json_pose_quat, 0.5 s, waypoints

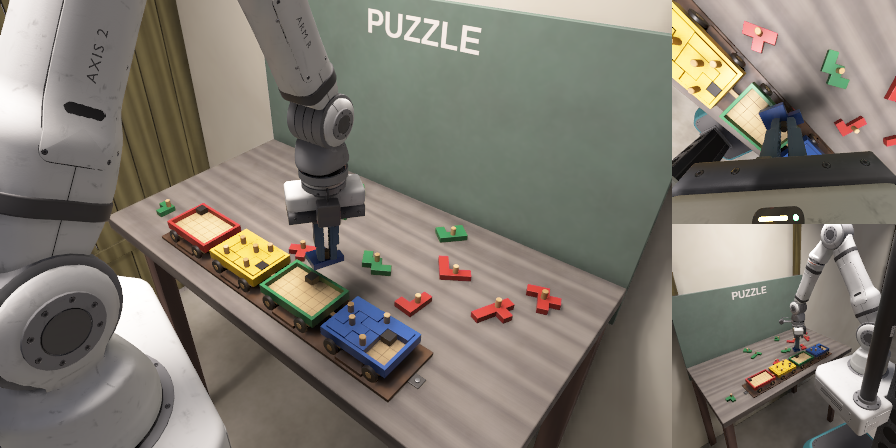R 426 136 95, -1 1 -100, 92 -39 -1, 8. Base. Camera 115 -399 589, 43 69 -58, 84 -55 -3
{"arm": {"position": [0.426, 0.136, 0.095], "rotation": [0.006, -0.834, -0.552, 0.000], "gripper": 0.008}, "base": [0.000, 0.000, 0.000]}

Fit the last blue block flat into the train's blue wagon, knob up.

{"arm": {"position": [0.417, -0.014, 0.095], "rotation": [0.001, -0.735, -0.678, 0.002], "gripper": 0.000}}
